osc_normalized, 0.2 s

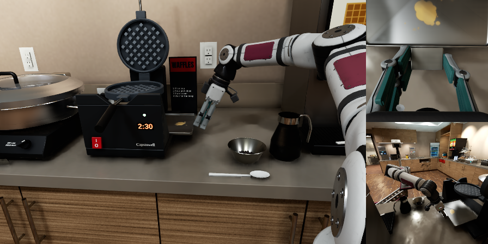R 515 -655 55, 42 -1 -91, 1 -100 1, 49. Camera 467 195 371, 13 -93 -35, -99 -12 -3

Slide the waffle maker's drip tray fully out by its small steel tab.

[-0.012, 0.001, -0.001, 0.000, 0.000, 0.000, 0.34]
